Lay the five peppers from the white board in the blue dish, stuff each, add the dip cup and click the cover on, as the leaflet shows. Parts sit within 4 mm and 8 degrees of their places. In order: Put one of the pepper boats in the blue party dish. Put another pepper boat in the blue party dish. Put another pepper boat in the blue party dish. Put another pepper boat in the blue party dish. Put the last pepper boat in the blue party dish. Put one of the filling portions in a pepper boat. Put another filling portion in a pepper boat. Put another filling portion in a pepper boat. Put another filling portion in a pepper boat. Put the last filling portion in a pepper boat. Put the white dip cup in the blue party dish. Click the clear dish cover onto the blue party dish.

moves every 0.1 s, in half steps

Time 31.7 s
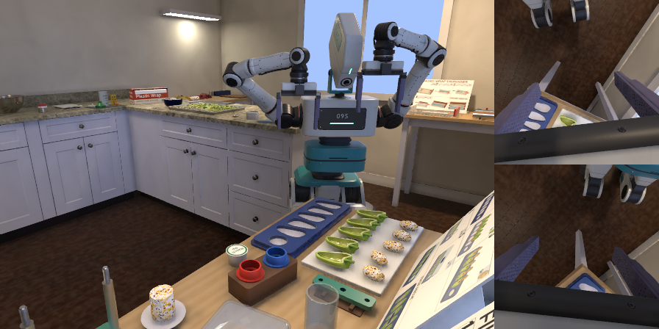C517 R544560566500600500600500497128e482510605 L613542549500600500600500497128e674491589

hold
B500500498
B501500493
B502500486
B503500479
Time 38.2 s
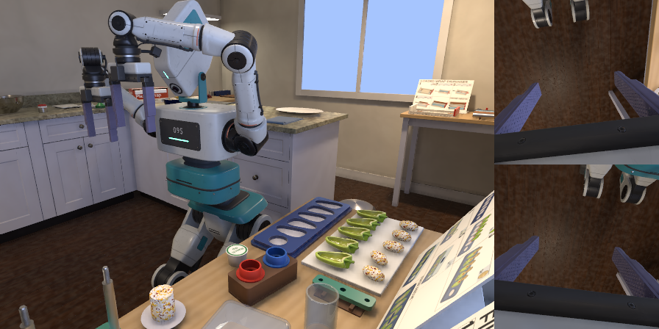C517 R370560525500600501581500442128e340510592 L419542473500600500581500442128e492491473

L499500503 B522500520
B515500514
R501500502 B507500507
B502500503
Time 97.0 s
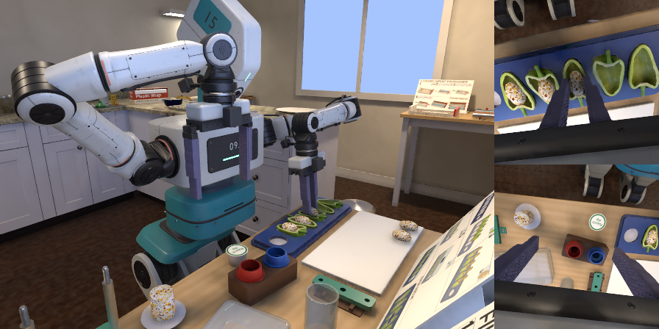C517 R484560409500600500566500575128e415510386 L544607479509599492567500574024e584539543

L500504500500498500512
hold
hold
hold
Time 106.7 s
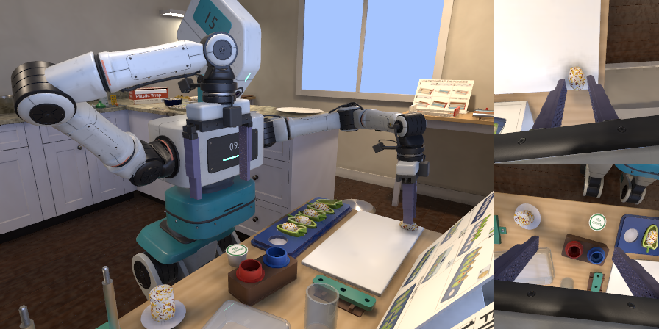C517 R484560409500600500566500575128e415510386 L611605461510599493555500583036e586545538

L498522501
L500514500
L500508500
hold
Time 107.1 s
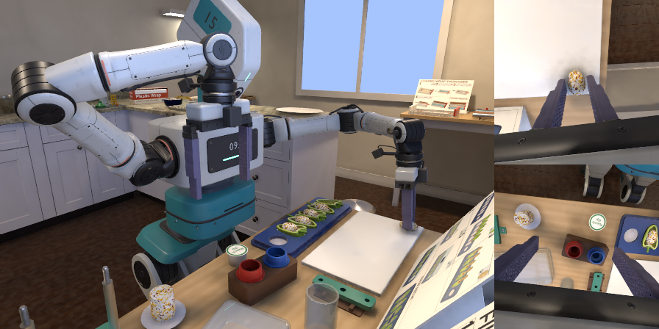C517 R484560409500600500566500575128e415510386 L611610461510599493555500583036e586547539

hold
L500500500500502500486
hold
hold
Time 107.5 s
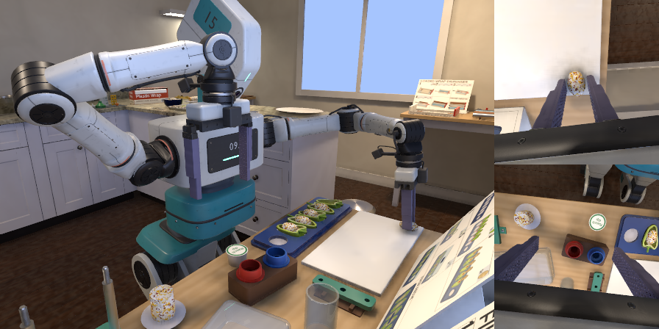C517 R484560409500600500566500575128e415510386 L611610461510599493556500583036e586547539

hold
hold
hold
hold
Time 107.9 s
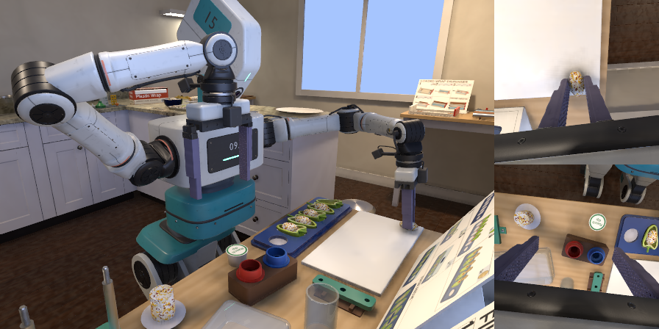C517 R484560409500600500566500575128e415510386 L611610461510599493556500583026e586547539

hold
L500490500
L498474501
L488452508
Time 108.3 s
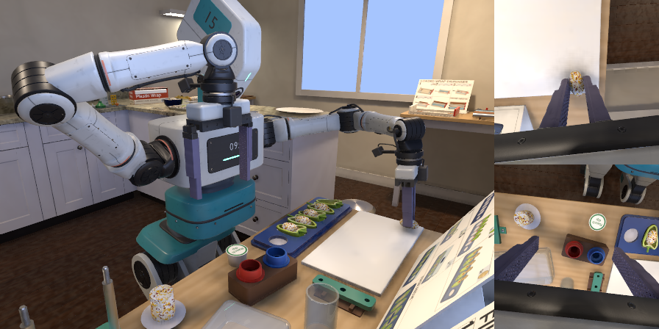C517 R484560409500600500566500575128e415510386 L611607461510599493556500583024e586546539

L477438520500502500500
L449450543500504500500
L423472565500506500500e489488571
L408488579500508500500e484496582
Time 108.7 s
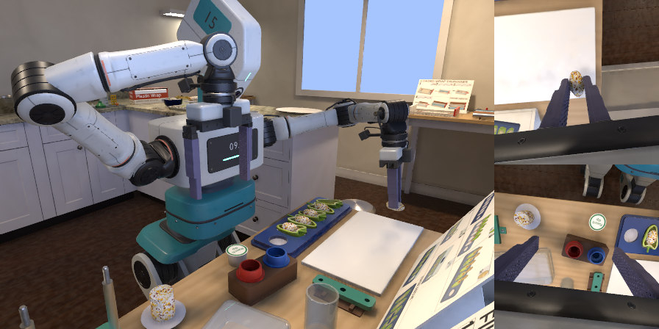C517 R484560409500600500566500575128e415510386 L600597470510599492558500581024e585542549

L403498582501510502500e481508584
L401502582501510502500e478512579
L401502582501508502500e474512574
L402504581502508503500e472514571
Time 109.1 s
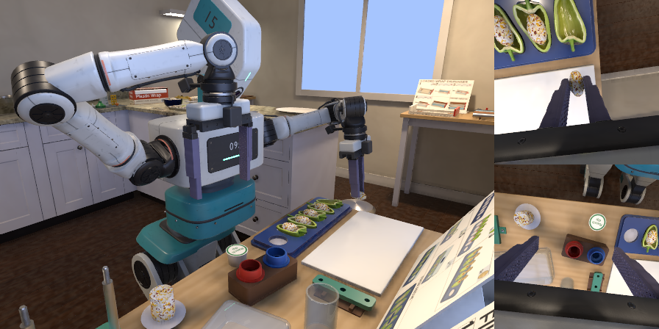C517 R484560409500600500566500575128e415510386 L581597486511599491563500578024e579545567

L409508576502508503500
L430512558502506503500
L455514537502504503500
L479512519
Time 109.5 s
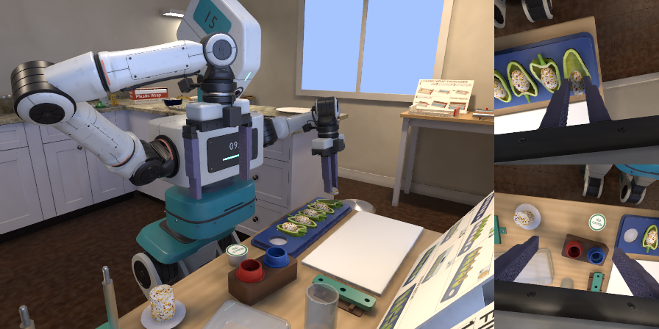C517 R484560409500600500566500575128e415510386 L563599500510599491567500574024e574548578

L493508507
hold
hold
hold
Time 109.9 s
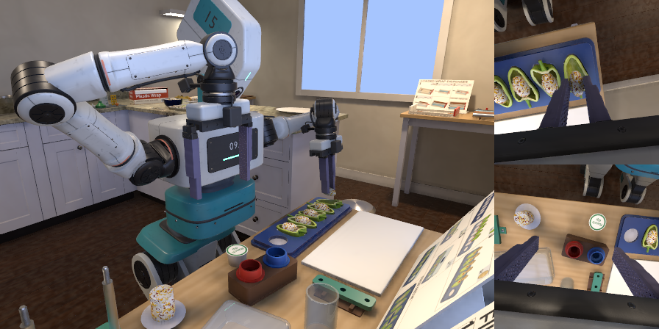C517 R484560409500600500566500575128e415510386 L562600501509599492567500574024e574548578

L500512500
L500524500500498500500
L502528499
L502526499
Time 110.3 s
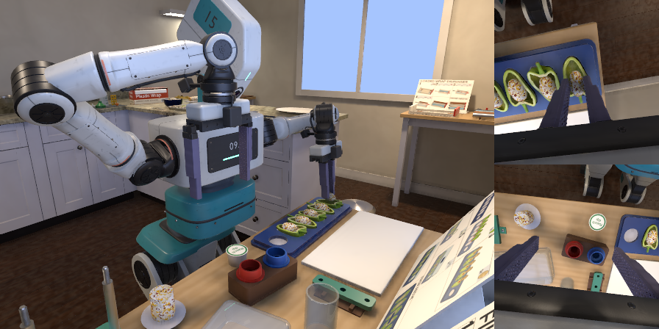C517 R484560409500600500566500575128e415510386 L563605501509599492567500575024e574550579

L500520500
L500514500
L499508498
L500504500499500498512
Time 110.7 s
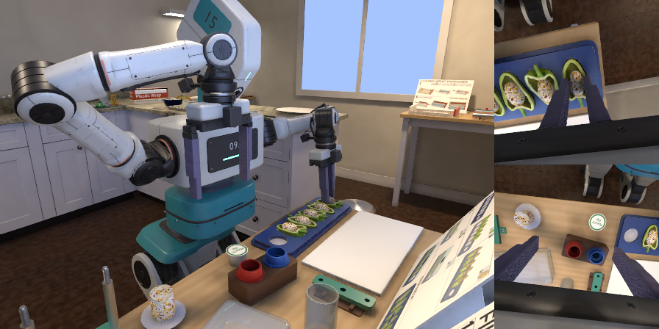C517 R484560409500600500566500575128e415510386 L563607501509599492567500574024e574551579

hold
hold
hold
hold
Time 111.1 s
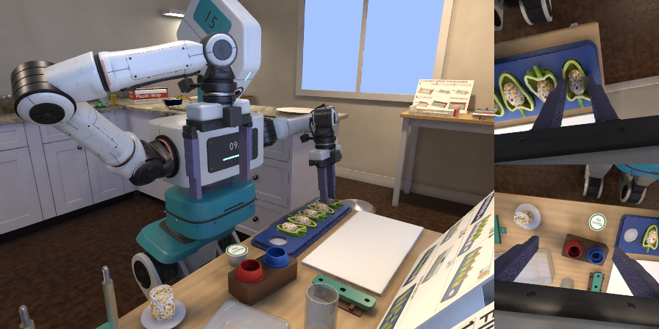C517 R484560409500600500566500575128e415510386 L563608501509599491567500574036e573551579

hold
R506506513500500500460 L500492500
R514516532500500500460 L500478500
R524538558500500500460 L503450501
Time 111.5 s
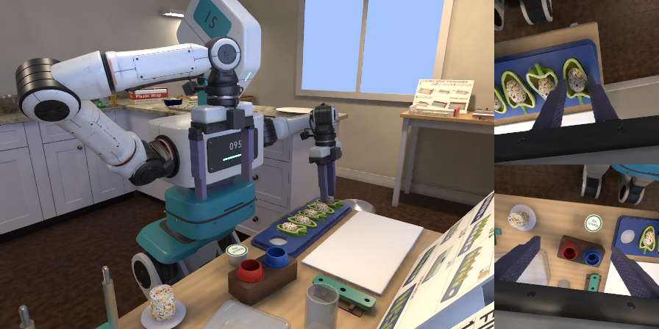C517 R486563414500600500566500575112e417509386 L563604501509599491567500575036e574550579

R531560573500500500460e544478512 L508422509501500502500
R525578556502500499462e539488505 L527406530505500504500
R514586532502500499500e529504493 L543406551507500507500
R505566511e517510489 L538434544506500506500
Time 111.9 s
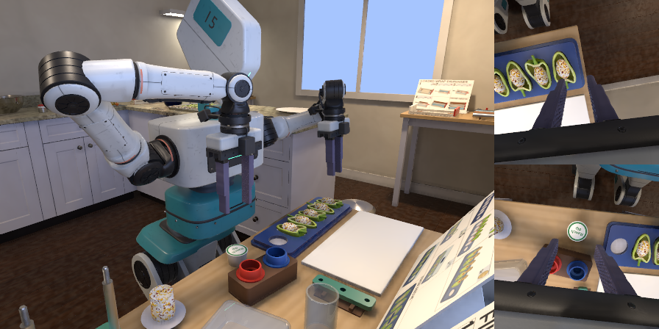C517 R490580424499600500566501575063e425506387 L569584509506600494567501575036e572547581

R502538503 L528468532505500504500
R500524500 L522484526504500502500
R500524500 L520486523504500502500
R500522500 L520484523504500502500
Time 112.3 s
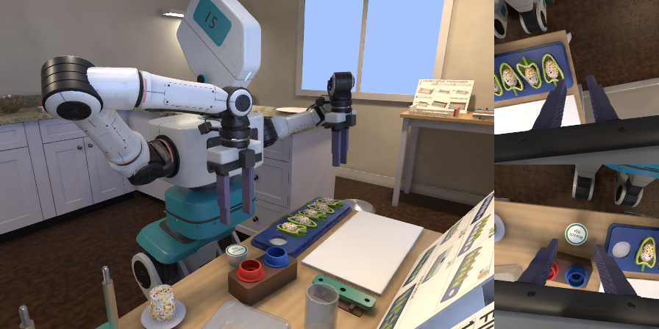C517 R491586424500600500566500575063e427508385 L574580514503600497567500574036e571548583

R500522500 L520484523e488488510
R500524500 L519484521502500503500e482478519
R500528500 L520482523502500503500e480474518
R500544500 L525488527504498502500e482480517
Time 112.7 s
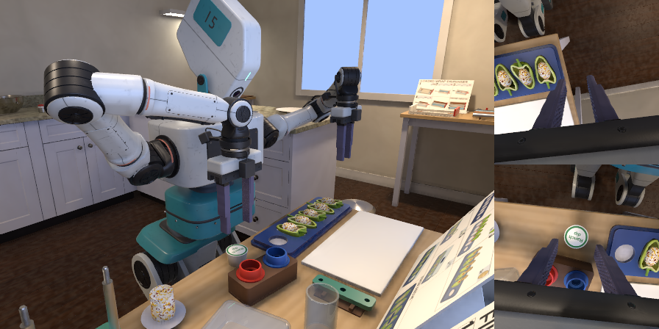C517 R491592424500600500566500575063e428509384 L578577519501600498567501574036e568545586

R499556498 L526494528504498502500e483482514
R500544500 L518498520503500501500
R500522500
R500508500
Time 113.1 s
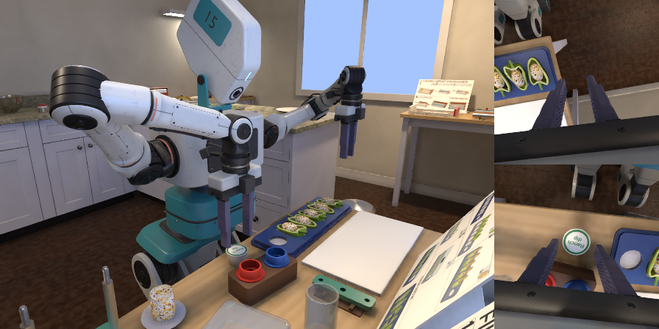C517 R490600424500600500566500575063e431512382 L581576523500600500566500575036e565543588

hold
hold
R498514501
R497530499e509502499
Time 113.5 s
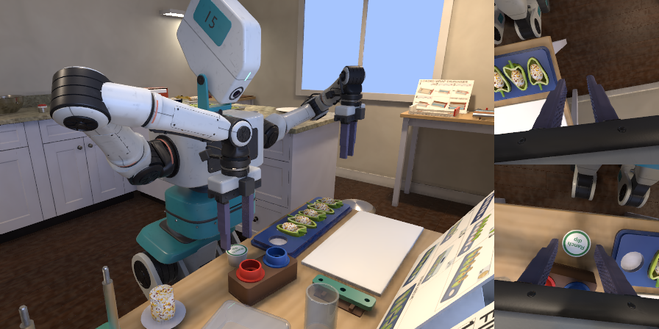C517 R490602424500600500566500575063e432512382 L581576523500600500566500575036e565543588

R497536499
R498532501
R500522500
R502512499
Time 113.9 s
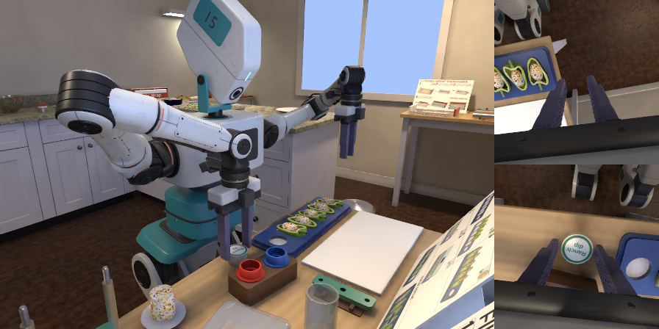C517 R490608424500600500566500575063e434513381 L581576523500600500566500575036e565543588

hold
R500500500
R500498500500500500488
hold
hold
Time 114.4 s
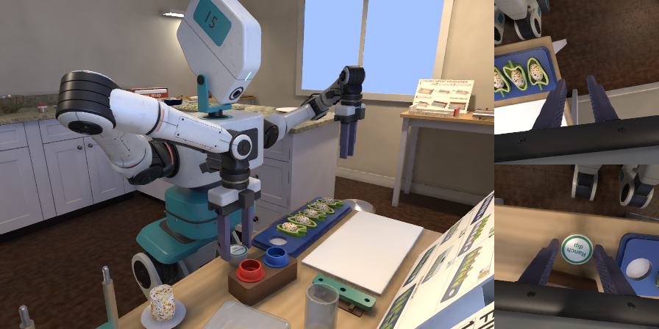C517 R490609424500600500566500575053e435513381 L581576523500600500566500575036e565543588

hold
hold
hold
R500488500500500500497
R501472502
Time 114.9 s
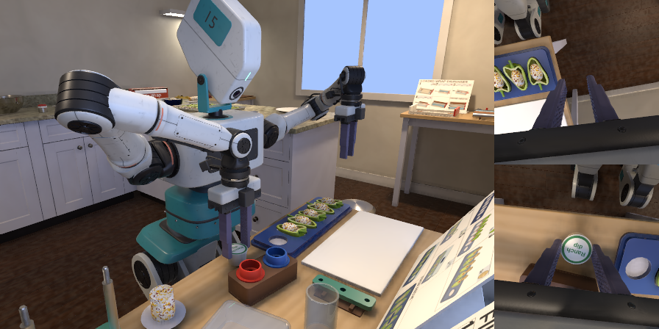C517 R490607424500600500566500575052e434513381 L581576523500600500566500575036e565543588

R505450504500508500500
R513436508500520500500e491470523
R533450524500546500500e522456538
R553476537500574500500e556450549
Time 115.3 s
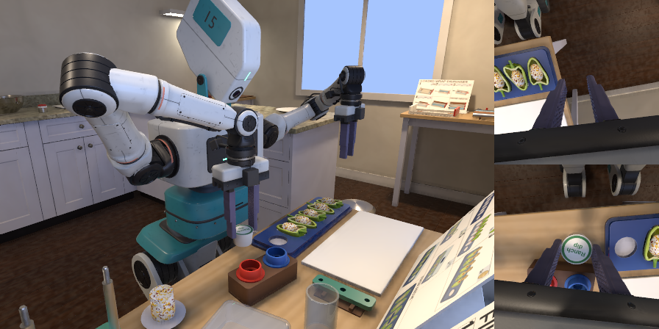C517 R494596427500600500579500562052e434507386 L581576523500600500566500575036e565543588

R565494544500590500500e572452558
R567500547500596500500e573456567
R568502549500596500500e570462574
R567504547502592499500e564468573
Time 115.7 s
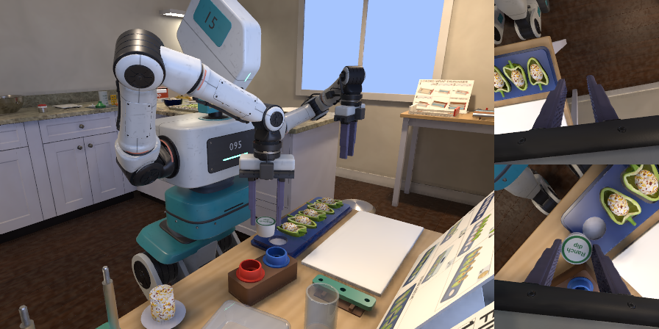C517 R510596438499600500599501487052e451497401 L581576523500600500566500575036e565543588

R555510536501576497500
R538514525501554497500 L500500500
R519510514501528497500
R505506504500510500500
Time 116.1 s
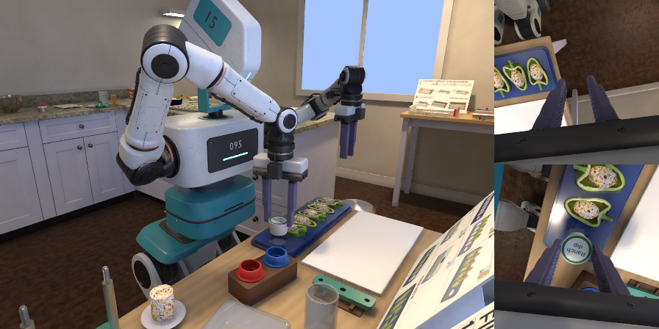C517 R517598443500600500589500454052e460494411 L581576523500600500566500575036e565543588

hold
hold
R500500500501498497500
hold
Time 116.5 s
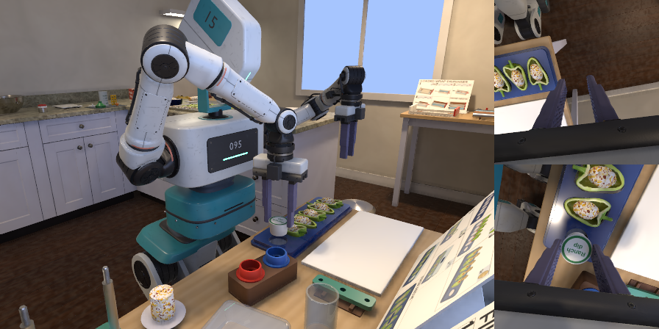C517 R517599443500600500589500454052e460494411 L581576523500600500566500575036e565543588

R500500500500500500500
R500502500
R500514500
R499526498
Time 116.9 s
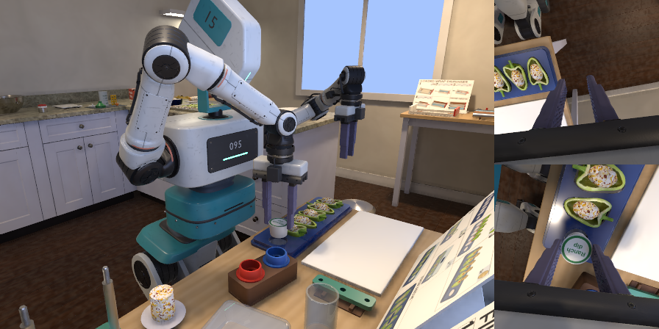C517 R517601443500600500589500454052e460494411 L581576523500600500566500575036e565543588

R499530498
R498530501
R498522501
R500512500500500500507
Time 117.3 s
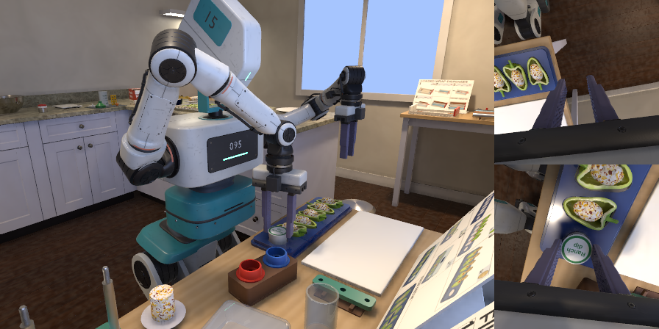C517 R517606443500600500589500454052e463496411 L581576523500600500566500575036e565543588

hold
hold
hold
hold
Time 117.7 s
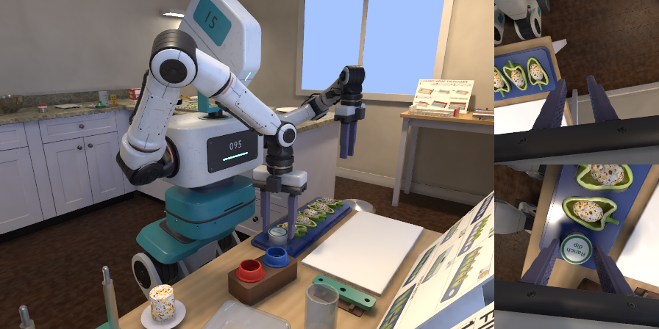C517 R517606443500600500589500454059e464496411 L581576523500600500566500575036e565543588

hold
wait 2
R500488500
R500470500
R500442500e469484501
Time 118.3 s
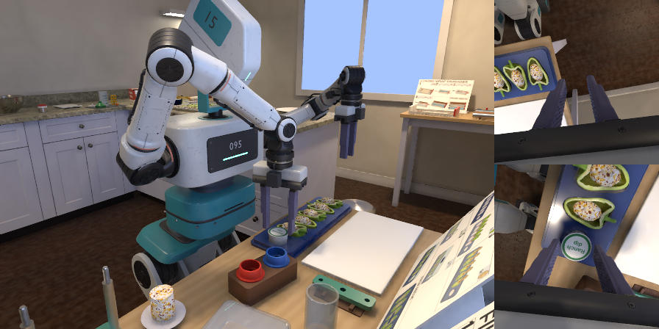C517 R517602443500600500589500454059e462496411 L581576523500600500566500575036e565543588

R498422494500500500481e460482500
R491432472
R482456443
R470478407e442526430
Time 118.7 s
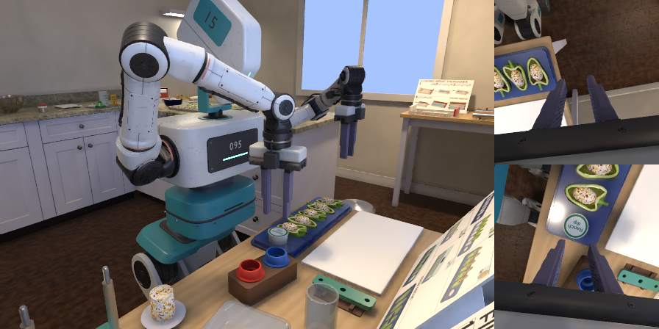C517 R514589434501600500589500454040e452493407 L581576523500600500566500575036e565543588

R463494381e432542415
R459502369e430554415
R458502367e428564420
R458502367e430566433
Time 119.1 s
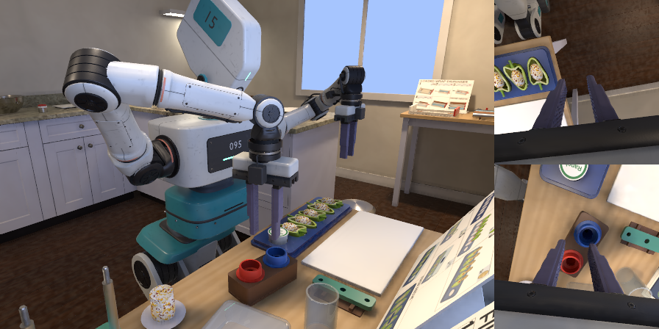C517 R506588409501600501589500454040e436505388 L581576523500600500566500575036e565543588

R458502367e434566447
R458500367e442562459
R458500367e451560465
R459500364e461556473
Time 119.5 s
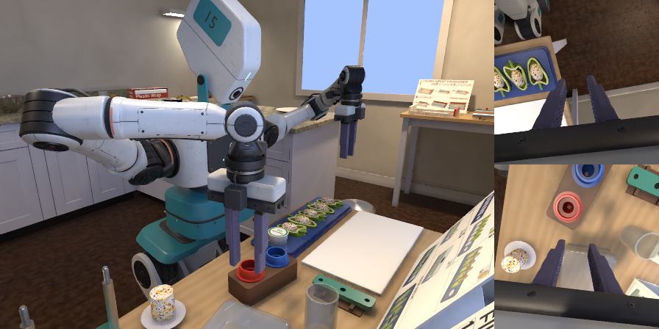C517 R496588377501600501589500454040e422520378 L581576523500600500566500575036e565543588

R459502364e472542483
R460502366e482528490
R460500366e495520492
R460502366e506516491
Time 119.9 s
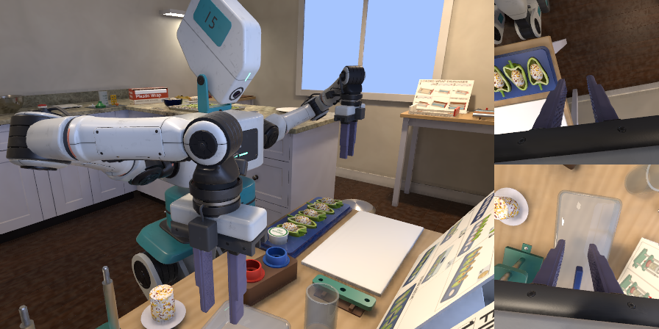C517 R487588348500600501589500454040e417527375 L581576523500600500566500575036e565543588

R462504372e516512492
R469510398e522510493
R479514428
R491510461496500501500
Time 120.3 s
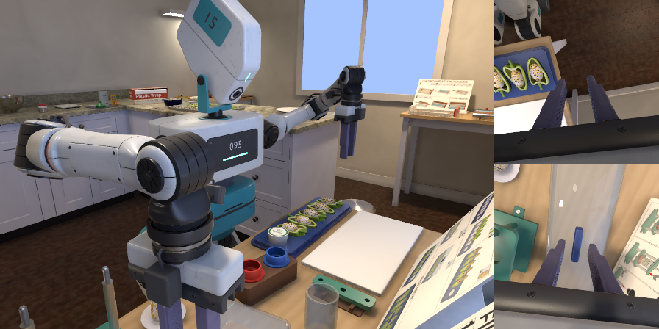C517 R481591328500600501589500454040e421530373 L581576523500600500566500575036e565543588

R500506486
hold
hold
hold
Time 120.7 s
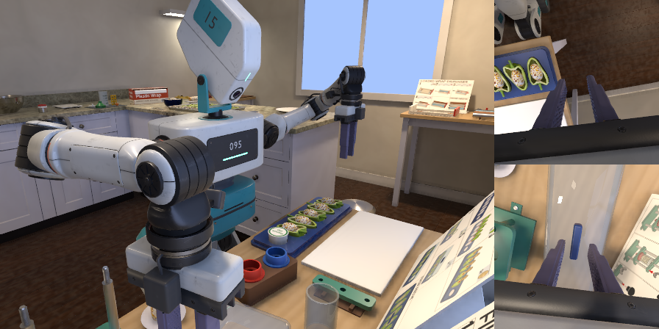C517 R481591327500600500589500454040e421530373 L581576523500600500566500575036e565543588

R499514503
R498530504e490522492
R497538502e490526492
R498536501
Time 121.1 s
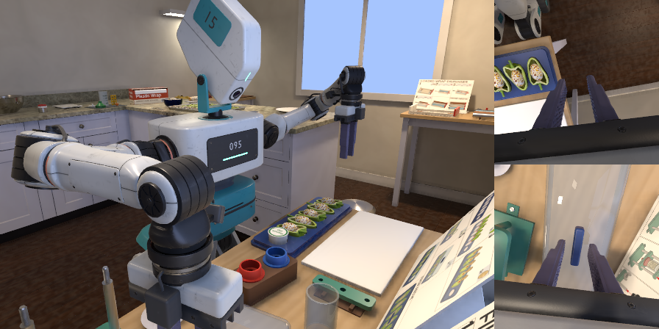C517 R480598328500600500589500454040e420534372 L581576523500600500566500575036e565543588

R500528500
R501518502
R500510500
R500504500
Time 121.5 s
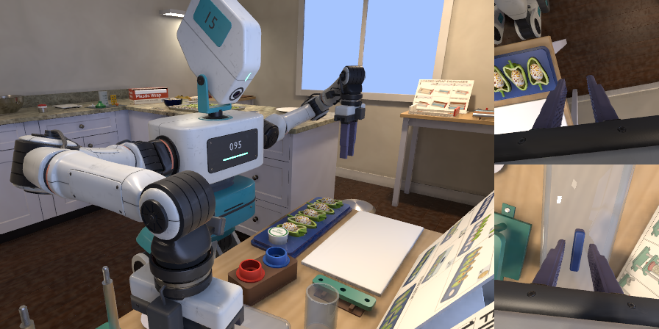C517 R481601328500600500589500454040e419536372 L581576523500600500566500575036e565543588

R500502500
R500500500500500500460
R500500500
hold
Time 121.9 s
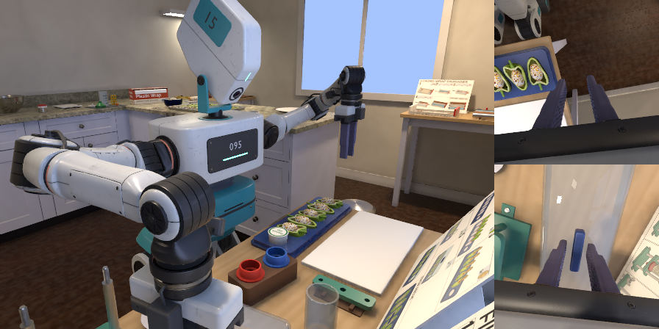C517 R481602328500600500589500454024e419536372 L581576523500600500566500575036e565543588

hold
hold
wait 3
R500490500
R500474500
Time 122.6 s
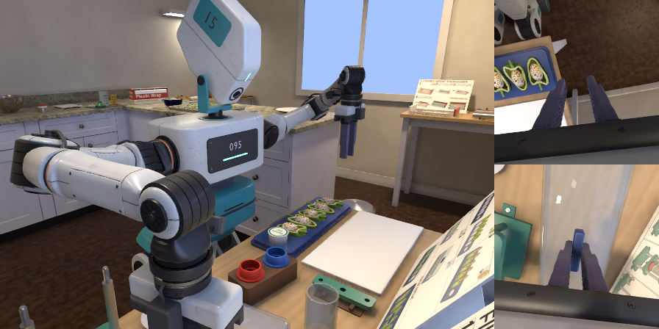C517 R480600328500600500589500454016e419535372 L581576523500600500566500575036e565543588

R500440500
R501412502
R504398507
R509404518
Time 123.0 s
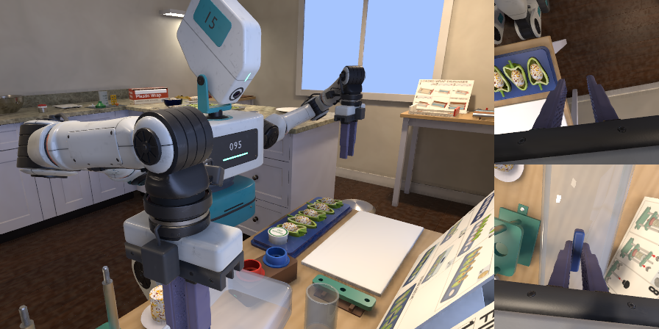C517 R481584329500600500589500454016e421530373 L581576523500600500566500575036e565543588

R519432547500502500500
R533462579500504500500e493472512
R541484600e492476510
R545494609501504502500e498482508
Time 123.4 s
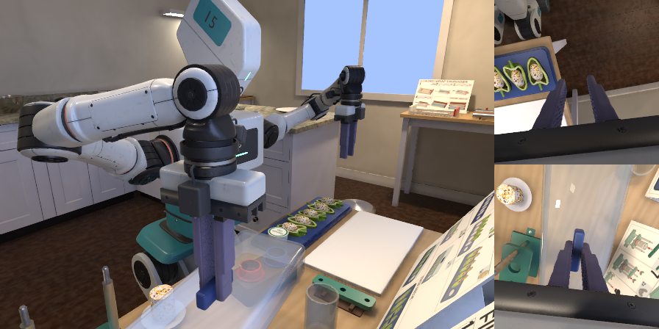C517 R488574347500600499588500452016e421524376 L581576523500600500566500575036e565543588

R547500612e507486507
R549500614502504499500e513482508
R549500614502504499500e521478510
R547500612502504499500e529474512
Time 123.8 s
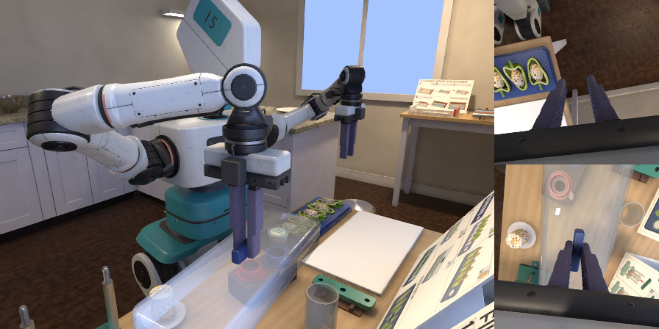C517 R497574369500600499586500449016e424520378 L581576523500600500566500575036e565543588

R547500612502504499500e538474514
R549500614503504498500e545470518
R549500614502504499500
R549498614502504499500
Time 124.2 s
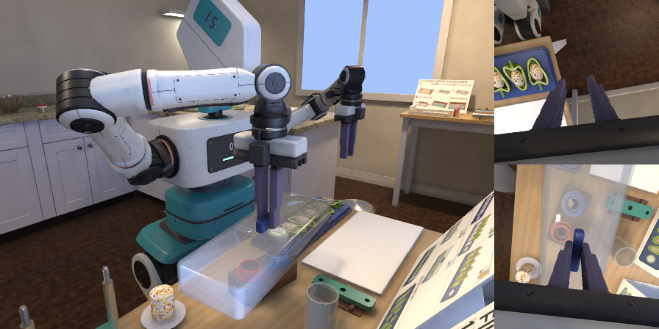C517 R507574394500600499584500446016e434513382 L581576523500600500566500575036e565543588

R549500614502504499500
R547500612503504501500e566468538
R547500612502504499500e568466546
R550498613502504499500e569472550
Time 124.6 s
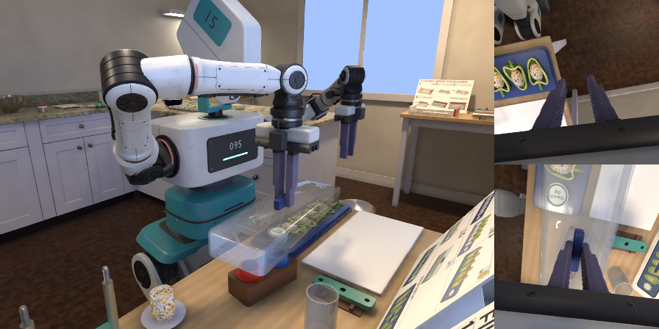C517 R519574422499600499582500443016e449506390 L581576523500600500566500575036e565543588

R549500614502504499500e571478557
R549500611502504499500e569480562
R549498611502504499500e568484568
R547498612502504499500e567490573
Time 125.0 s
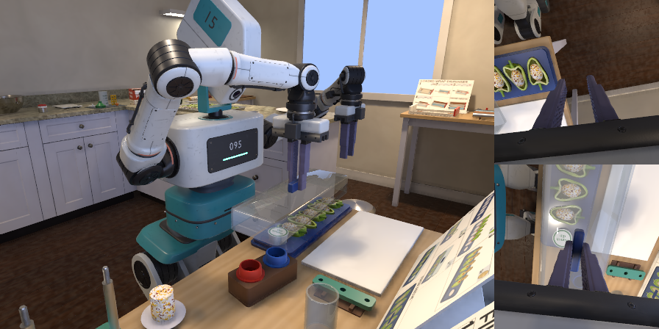C517 R529574446499600499580500440016e465501405 L581576523500600500566500575036e565543588

R547500612502504499500e565496577
R545502609501504497500e560500578
R540516593e552508569
R531532573502502499500e542514554
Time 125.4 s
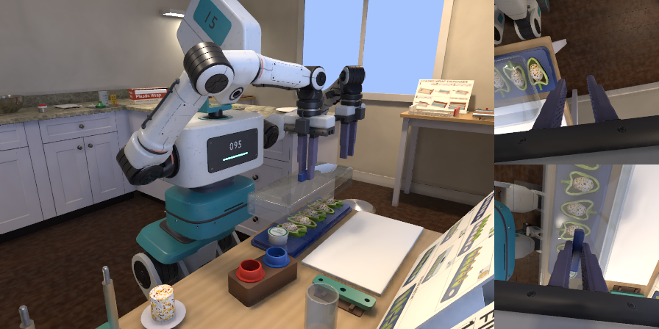C517 R538577469499600499578500438016e478501422 L581576523500600500566500575036e565543588

R519548540
R509558513
R501546502
R499526498
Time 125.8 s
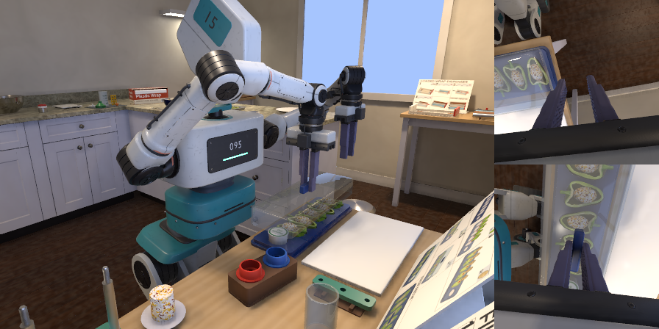C517 R540587472500600500578500437016e483505425 L581576523500600500566500575036e565543588

hold
hold
hold
R506510498501500504500
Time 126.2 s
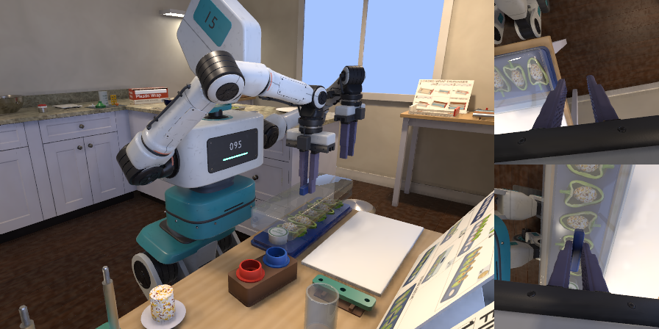C517 R540588472499600500578501438016e484505425 L581576523500600500566500575036e565543588

R511522498503500508500e524526496
R512528497503502508500e530540487
R511526498503502508500e528544484
R506522501e520534487
